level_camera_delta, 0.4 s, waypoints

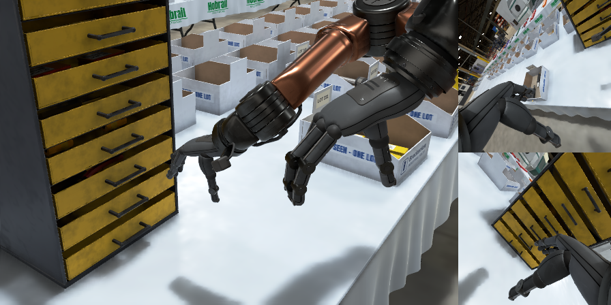R -62 433 761, -14 99 10, -80 -17 57, 81, tips 12 -10 103, 18 89 104, 3 89 106, -11 90 102. L 112 237 424, 0 100 0, 99 0 16, 81, tips 13 10 103, 18 -89 104, 3 -89 105, -11 -90 102. Camera 664, 0 44 90, 100 -1 0

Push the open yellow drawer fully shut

done
